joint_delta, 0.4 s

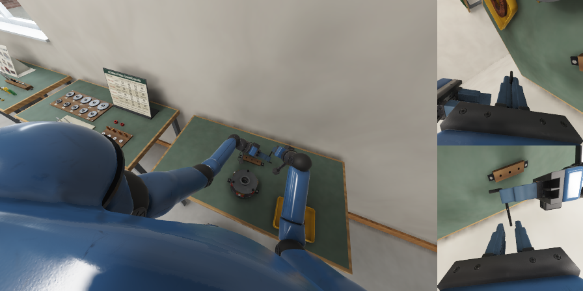R joints -9 9 107 11 -73 14, 614 -88 1101, 64 29 -71, -6 94 33, 24. L joints -8 29 48 73 -76 -50, 598 -62 1028, 6 -94 -33, 64 29 -71, 6. Torso joints 844. Base. Camera 97 29 1759, 53 23 -82, 40 -92 0

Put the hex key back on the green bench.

R501505485504510500500 L500500499500500499495 B500500500
